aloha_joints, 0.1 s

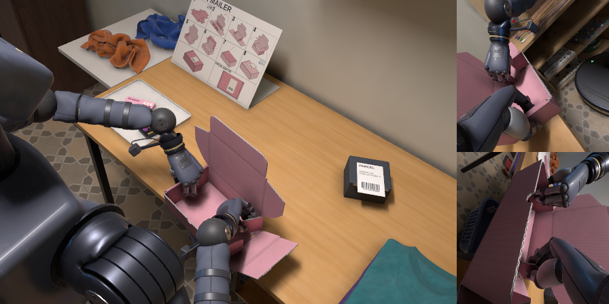R joints -5 23 -28 117 -5 -54 -24, 469 -167 821, 49 -40 -77, 63 77 0, 0, tips 15 38 124, 21 50 124, 3 49 125, -13 49 121, -28 49 109. L joints 54 29 -79 85 89 -59 -61, 464 33 817, 4 3 -100, 26 96 4, 4, tips 16 -29 125, 20 -48 122, 5 -48 118, -11 -44 55, -22 -42 51. Torso joints 751. Base. Camera -72 -449 1752, 58 37 -73, 57 -82 4
[0.941, 0.499, -1.378, 1.476, 1.550, -1.021, -1.062, 0.04, 0.016, -0.029, 0.125, 0.020, -0.048, 0.122, 0.005, -0.048, 0.118, -0.011, -0.044, 0.055, -0.022, -0.042, 0.051, -0.083, 0.410, -0.489, 2.038, -0.091, -0.939, -0.411, 0.00, 0.015, 0.038, 0.124, 0.021, 0.050, 0.124, 0.003, 0.049, 0.125, -0.013, 0.049, 0.121, -0.028, 0.049, 0.109, 0.751, 0.000, 0.000, 0.000]

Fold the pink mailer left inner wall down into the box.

[0.918, 0.518, -1.336, 1.460, 1.628, -1.034, -1.112, 0.00, 0.016, -0.056, 0.115, 0.020, -0.042, 0.119, 0.005, -0.042, 0.115, -0.011, -0.045, 0.057, -0.022, -0.042, 0.051, -0.069, 0.415, -0.483, 2.024, -0.053, -0.954, -0.412, 0.00, 0.022, 0.062, 0.114, 0.020, 0.038, 0.119, 0.006, 0.036, 0.118, -0.012, 0.046, 0.120, -0.028, 0.049, 0.109, 0.751, 0.000, 0.000, 0.000]
